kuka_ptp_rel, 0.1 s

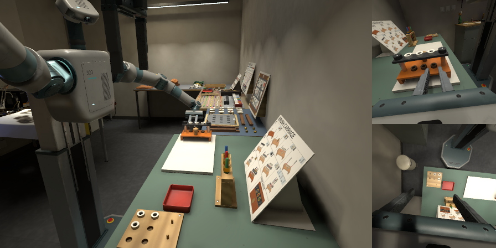R joints 135 58 -101 110 -58 108 -126, 463 -345 512, 0 0 -100, 0 100 0, 128. L joints 47 72 -86 59 164 -89 50, 449 511 74, 4 -93 -36, -100 -4 0, 29. Torso joints 761. Base. Camera 698 -831 528, -20 93 -30, 98 20 -3

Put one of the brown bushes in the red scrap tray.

L: PTP_REL {A1 -0.20, A2 0.37, A3 0.05, A4 2.06, A5 0.04, A6 1.66, A7 0.33}
